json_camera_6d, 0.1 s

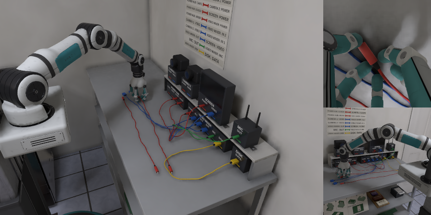R -141 -62 1481, 1 85 52, 37 48 -79, 52, tips 0 -45 147, 15 -5 147, 17 23 147, -17 23 147, -15 -5 147. Base. Camera 755, 0 -85 -53
{"arm": {"position": [-0.141, -0.062, 1.481], "rotation": [0.928, -0.203, 0.313, 0.373, 0.479, -0.795], "gripper": 0.052, "thumb": [0.000, -0.045, 0.147], "index": [0.015, -0.005, 0.147], "middle": [0.017, 0.023, 0.147], "ring": [-0.017, 0.023, 0.147], "little": [-0.015, -0.005, 0.147]}, "base": [0.000, 0.000, 0.000]}

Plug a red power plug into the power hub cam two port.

{"arm": {"position": [-0.141, -0.060, 1.480], "rotation": [0.928, -0.202, 0.313, 0.373, 0.474, -0.798], "gripper": 0.041, "thumb": [0.000, -0.044, 0.147], "index": [0.015, -0.005, 0.147], "middle": [0.012, 0.016, 0.148], "ring": [-0.012, 0.016, 0.148], "little": [-0.015, -0.005, 0.147]}, "base": [0.000, 0.000, 0.000]}
